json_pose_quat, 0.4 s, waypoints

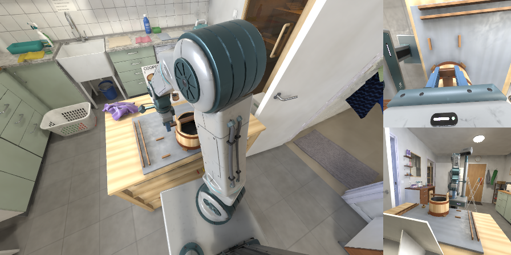R 433 115 1042, 0 0 -100, 99 10 0, 35. Base. Head -18 51. Camera -4 128 1548, 60 -20 -78, -31 -95 0
{"arm": {"position": [0.433, 0.115, 1.042], "rotation": [0.001, -0.669, -0.743, -0.002], "gripper": 0.035}, "base": [0.000, 0.000, 0.000], "head": [-0.317, 0.889]}

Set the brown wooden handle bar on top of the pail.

{"arm": {"position": [0.434, 0.104, 1.042], "rotation": [0.000, -0.669, -0.743, -0.001], "gripper": 0.025}, "base": [0.000, 0.000, 0.001]}
